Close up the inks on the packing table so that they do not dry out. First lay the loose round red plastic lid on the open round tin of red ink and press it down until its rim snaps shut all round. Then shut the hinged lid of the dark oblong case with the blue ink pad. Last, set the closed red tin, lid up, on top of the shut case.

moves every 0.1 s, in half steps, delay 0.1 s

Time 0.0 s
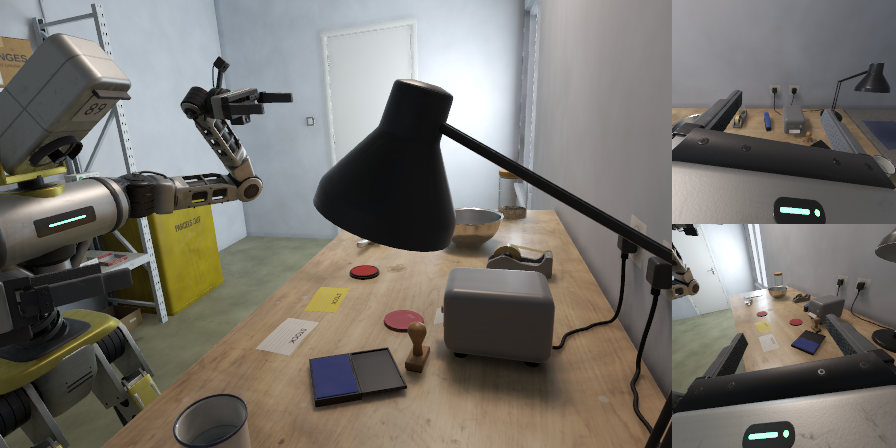C516 R430544364572507569569483430110e355600346 L472495475590507457457518412110e434548543

hold
L508512495500500504500
L519532488503498508500
L534556478504496516500
L545578471504496522500
L551590466505496524500
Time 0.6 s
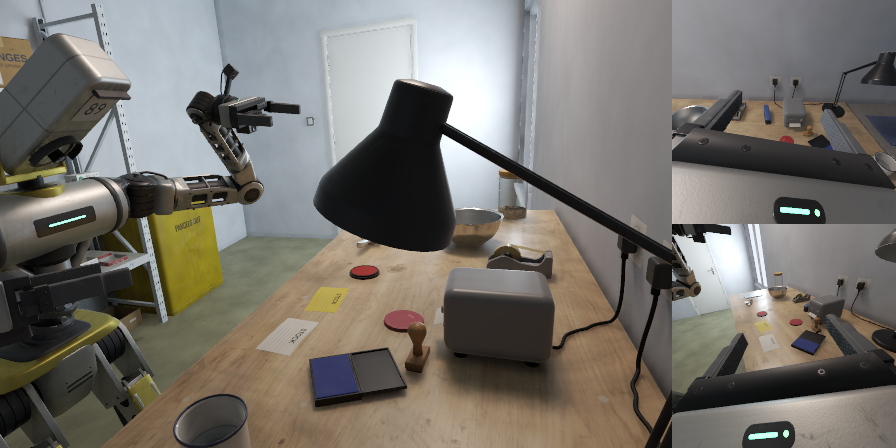C516 R430544364572507569569483430110e355600346 L477504472590515459457516411110e434549542

L553594466507496525500
L555594466507494525500
L554594464507494525500
L552594464505496526500
L552594464505496526500
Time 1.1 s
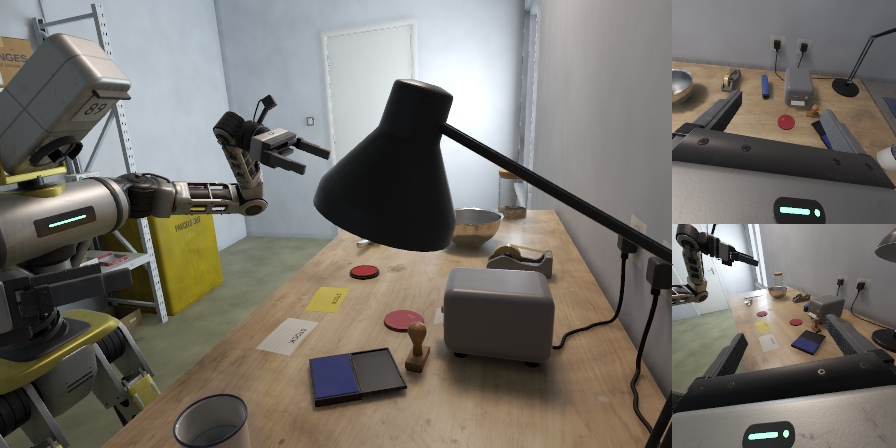C516 R430544364572507569569483430110e355600346 L491527463586536464458511410110e438557535

L552594464507496525500
L550594464507496525500
L551594466507494525500
L551592466505494526500
L550592464505496526500
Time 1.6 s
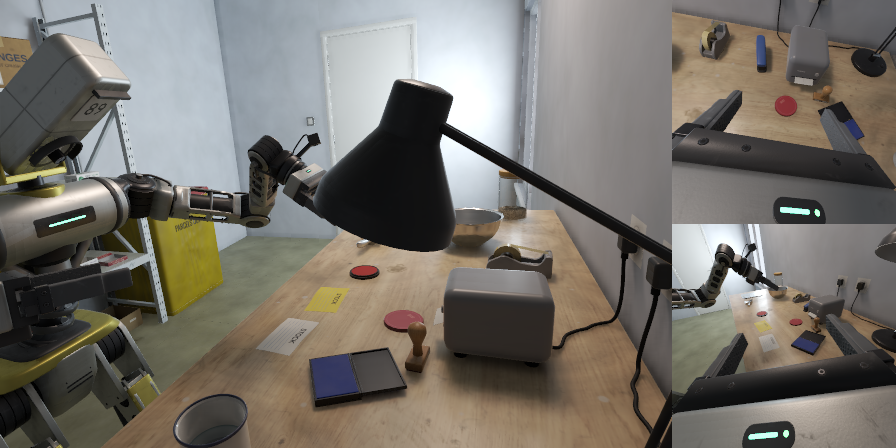C516 R430544364572507569569483430110e355600346 L507555453575560471460506408110e442564524

L550592464507496523500
L551592466507494523500
L551590466505496526500
L547584467505496524500
L541574469504496520500
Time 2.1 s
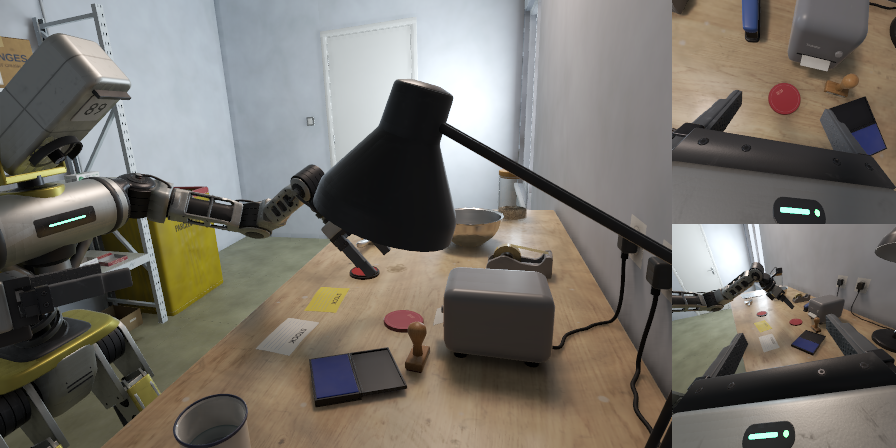C516 R430544364572507569569483430110e355600346 L520581443559578478463502407110e446567509

L534556476504496516500
L523538485503498512500
L513520493
hold
hold
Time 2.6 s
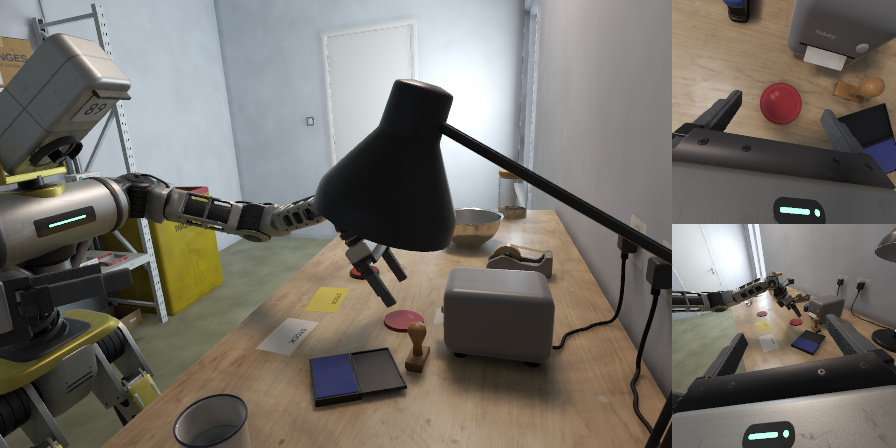C516 R430544364572507569569483430110e355600346 L527593438550584482465501406110e448566496

hold
hold
L506514497500500500496
L510532495500500500491
L511546493
L513550493
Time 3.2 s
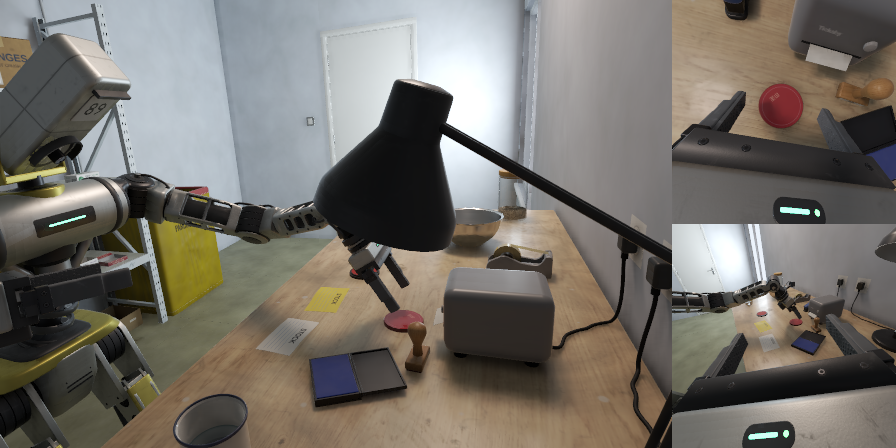C516 R430544364572507569569483430110e355600346 L528597438551584481465500406101e448567495

L510546495
L506538497
L502526500
L500516500
L500506500
